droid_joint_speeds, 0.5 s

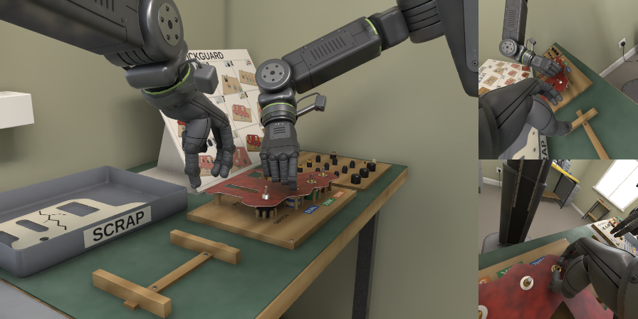R joints 81 16 -112 71 131 -70 -94, 438 -26 30, -12 -10 -99, -72 69 2, 3, tips 15 28 90, 15 51 90, 5 36 58, -8 34 52, -17 33 47. L joints 82 73 -104 129 83 -39 -14, 383 179 108, 0 0 -100, -38 92 0, 40, tips 13 -13 104, 20 -66 105, 6 -65 105, -8 -34 56, -18 -33 50. Torso joints 792. Base. Camera -69 461 273, 78 -57 -26, -59 -81 1

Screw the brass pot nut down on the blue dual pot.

[0.25, 0.31, -0.41, 0.65, -0.18, 1.24, 1.31, 0.99, -0.002, -0.015, 0.006, -0.001, 0.009, 0.001, 0.000, 0.001, 0.001, 0.000, 0.000, -0.002, -0.002, 0.001, -0.002, -0.01, 0.00, -0.01, -0.01, 0.01, 0.01, -0.01, 0.51, 0.000, 0.000, 0.000, 0.000, 0.000, 0.000, 0.000, 0.000, 0.000, 0.000, 0.000, 0.000, 0.000, 0.000, 0.000, 0.003, 0.000, 0.000, 0.000]
